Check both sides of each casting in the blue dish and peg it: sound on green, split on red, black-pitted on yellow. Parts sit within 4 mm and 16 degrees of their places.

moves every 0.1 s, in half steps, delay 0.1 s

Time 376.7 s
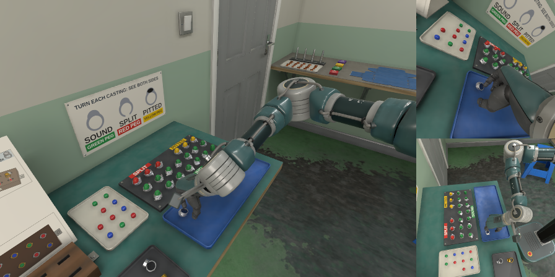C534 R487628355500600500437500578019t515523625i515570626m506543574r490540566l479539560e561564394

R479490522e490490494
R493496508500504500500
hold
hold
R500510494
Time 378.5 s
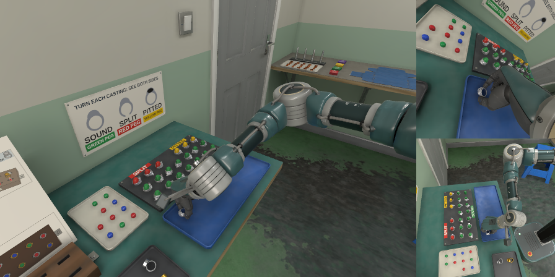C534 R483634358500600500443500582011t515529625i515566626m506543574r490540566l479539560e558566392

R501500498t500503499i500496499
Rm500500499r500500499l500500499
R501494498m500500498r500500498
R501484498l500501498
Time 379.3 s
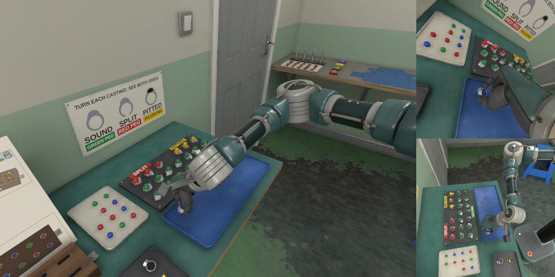C534 R483629358497600491442506581010t515529625i515564626m506544572r490540564l478540557e561565394

R499498504444492517500e577514539
R500500506440492517500
R502492507435490517500
R505480510434490519500
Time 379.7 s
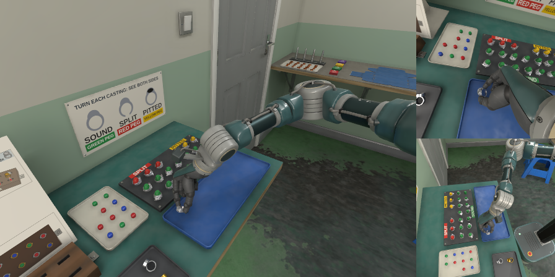C534 R482628358489587452435530570010t515529625i515564626m506544572r490540564l478540557e576567401

R507468516434490521500
R511456521434492519500
R514444531434492519500
R519434540436492520500
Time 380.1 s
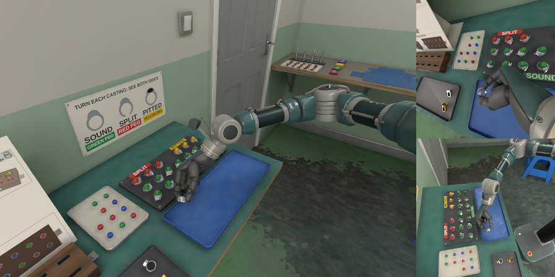C534 R484620361484553417426549546010t515529625i515564626m506544572r490540564l478540557e590572405

R521428549436492520500
R526424555439490519500
R526430555446490517500
R522440547456492515500
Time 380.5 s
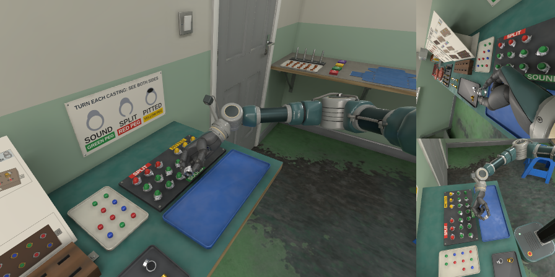C534 R489604372485511402417552519010t515529625i515565626m506544572r490540564l478540557e599579405

R515460532470496510500
R509482514485498505500
R504494500496498500500
hold
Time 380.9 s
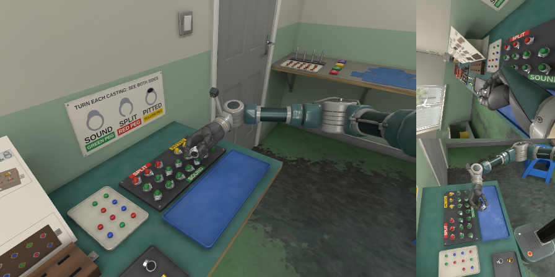C534 R491596378487492401413549508010t515529625i515565626m506544572r490540564l478540557e600582403

hold
R509510499512496503500
R516522502528490507500
R525534508541486510500
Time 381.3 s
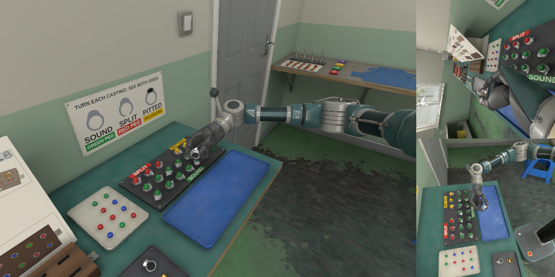C534 R493598378489498401413548508010t515529625i515565626m506544572r490540564l478540557e600582404

R529542514551484512500
R532546523558482512500
R532546534561480513500
R528542543563478514500
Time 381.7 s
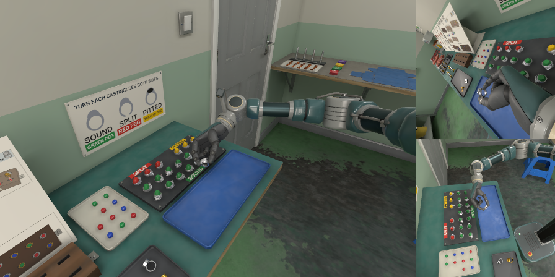C534 R499608382500534406408537513010t515529625i515565626m506544572r490540564l478540557e602579405

R525540551563478514500
R522536558563478514500
R519530566563480514500e508476507
R515522572561480513500
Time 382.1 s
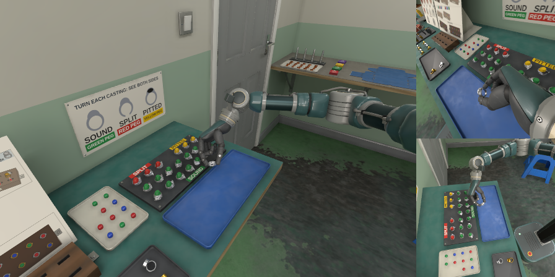C534 R504618396508573432403521512010t515529625i515565626m506544572r490540564l478540557e604575406

R510514577561480513500
R507506580563480514500
R502498582563480514500
R500494582561480513500
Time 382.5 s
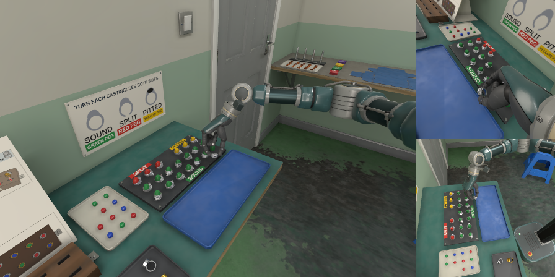C534 R506622414506596472400508504010t515529625i515564626m506544572r490540564l478540557e606571407

R498496577556482511500
R497500563546484509500
R497508546536488508500
R499512523519494505500
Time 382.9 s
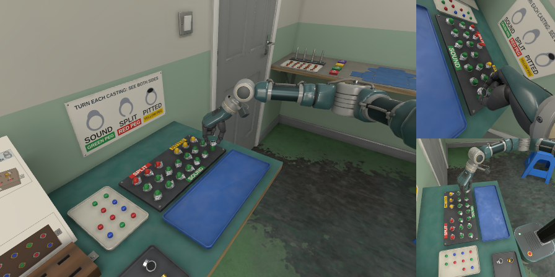C534 R505622431500600509400501493010t515529625i515565626m506544572r490540564l478540557e607569407

R500514504507498503500
hold
hold
hold
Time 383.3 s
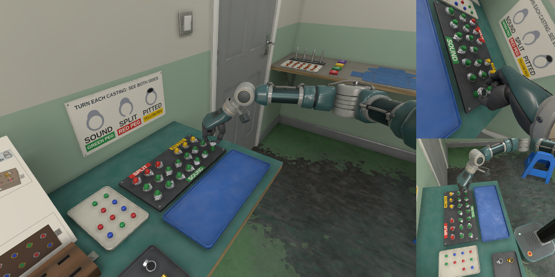C534 R505624434498599515400500491010t515529625i515564626m506544572r490540564l478540557e608570407

hold
R503504499
R503508499
R503514497
R501518496
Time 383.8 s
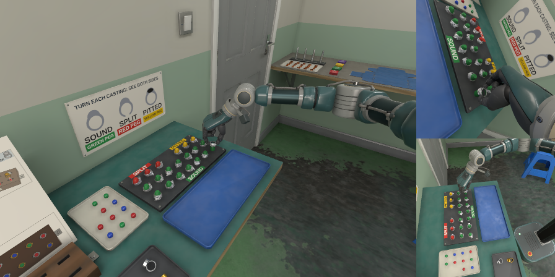C534 R505626434498599515400500491010t515529625i515565626m506544572r490540564l478540557e608570407

R501520496
R501518498
R501514498
R501508496
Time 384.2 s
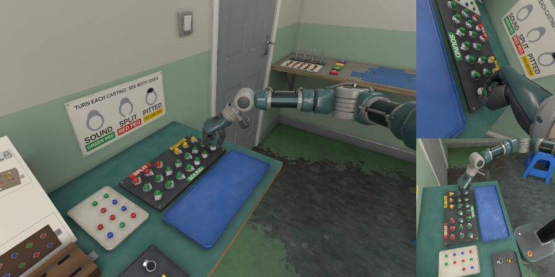C534 R505630434498599515400500491010t515529625i515565626m506544572r490540564l478540557e608572407

R501502496
hold
hold
Rt500502500i500499500
R501494498t501500500i500499500
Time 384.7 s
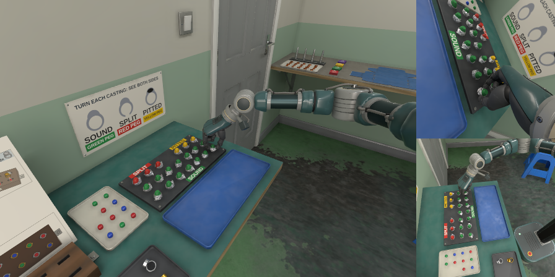C534 R505631434498599515400500491010t515529625i515565626m506544572r490540564l478540557e608572407

R501492498t500499500i500501500
R501486496t500498500i500502500e497490503
R501476496t500498500i500503500
R504462495t500497500i500503500
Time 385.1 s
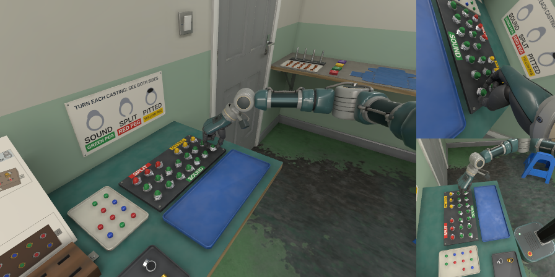C534 R505629434498599515400500491013t515527625i515566626m506544572r490540564l478540557e608571407

R527446487496500499500t500494500i500506500m500500501r500500501l500500501
R556434479490500498500
R589436470486500499500r500500502
R606448464482500497500m500500501l501500501
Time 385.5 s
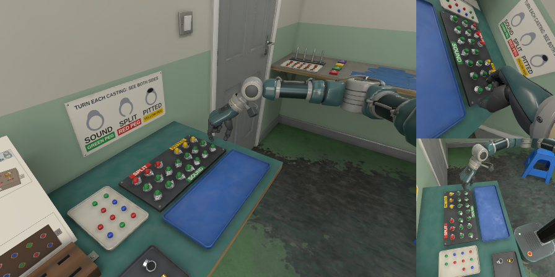C534 R513618431499599511400500491021t515521625i516572626m506544573r490540565l478540558e614566408

R597460465484500498500
R573470473486500499500
R539484483l500499501
hold
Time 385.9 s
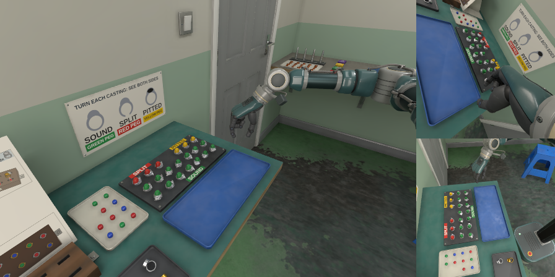C534 R531610425500600501400500491022t515521625i515573626m506543574r490540566l479540559e632557406

hold
hold
hold
hold
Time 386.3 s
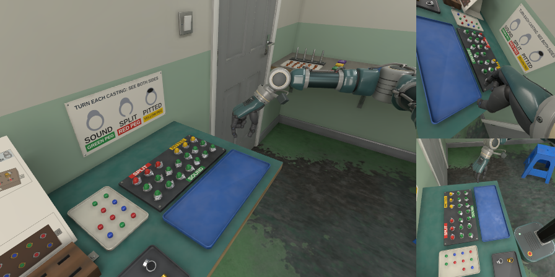C534 R531610424500600500400500491022t515521625i515573626m506544574r490540566l479539560e633557405

hold
hold
hold
hold
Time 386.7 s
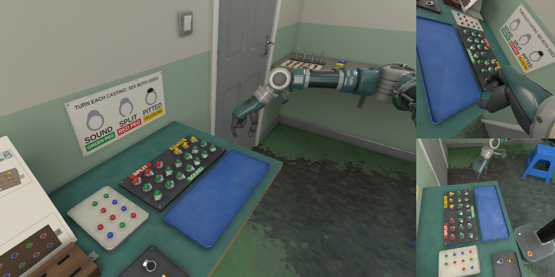C534 R531610424500600500400500491022t515521625i515573626m506544574r490540566l479539560e633557405

R501498496
hold
hold
hold
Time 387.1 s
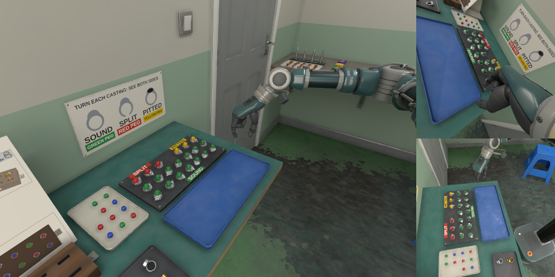C534 R531610424500600500400500491022t515521625i515573626m506544574r490540566l479539560e633557405

done
